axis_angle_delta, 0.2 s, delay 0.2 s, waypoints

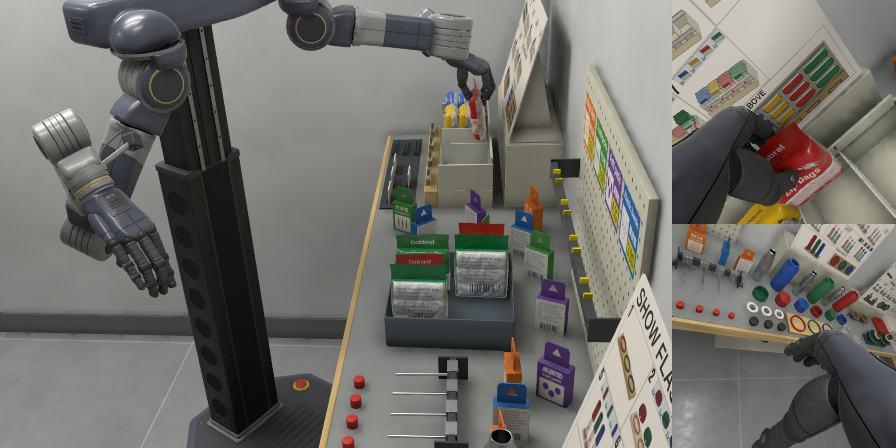R 291 -445 1109, 0 -1 -100, 100 0 0, 96, tips 15 -12 123, 21 106 124, 4 106 125, -13 107 122, -28 104 102. L 232 644 1023, 9 6 -99, -92 -37 -11, 8, tips 16 -37 123, 21 -60 125, 4 -59 124, -12 -56 122, -28 -57 109. Base. Camera 1200 -979 1708, -60 64 -48, 76 64 -9

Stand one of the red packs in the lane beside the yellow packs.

right position: 0.0 0.0 0.0; rotation: 0.91 0.40 -0.04 0.4; thumb: 0.0 0.0 0.0
left position: 0.0 0.1 -5.3; rotation: -0.19 0.93 -0.31 0.8; gripper: 0.0; thumb: 0.0 -0.9 -0.3; index: -0.1 0.5 -0.2; middle: 0.0 0.2 -0.1; ring: 0.0 0.1 0.0; little: 0.0 0.0 0.0
base: -0.1 0.0 0.0
